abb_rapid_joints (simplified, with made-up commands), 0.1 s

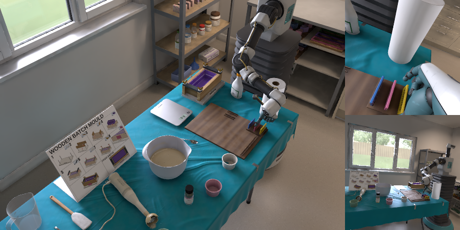R joints 3 58 74 86 -104 -91, 255 -526 95, -30 -10 -95, 5 99 -12, 54, tips 15 0 124, 15 94 125, 6 43 74, -10 40 66, -22 39 59. Torso joints 407. Base. Camera 805 -1940 1434, -48 56 -67, 76 65 0
MoveAbsJ [3.3,57.8,74.4,86.0,-103.7,-91.5], v10, fine, tool0;
g_MoveTo 54.3;
Set_thumb [15.4,-0.4,124.3];
Set_index [15.2,94.3,125.3];
Set_middle [6.2,43.4,74.5];
Set_ring [-9.9,40.3,66.4];
Set_little [-21.7,39.4,59.3];
Set_torso [407.4];
Set_base [0.0,0.0,0.0];

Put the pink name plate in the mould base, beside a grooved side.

MoveAbsJ [1.5,57.5,72.0,89.5,-104.2,-99.7], v150, fine, tool0;
g_MoveTo 54.1;
Set_thumb [15.3,-0.4,124.3];
Set_index [15.2,93.8,124.9];
Set_middle [5.5,43.4,74.1];
Set_ring [-9.7,40.3,66.0];
Set_little [-21.3,38.6,58.6];
Set_base [-0.1,0.2,0.0];
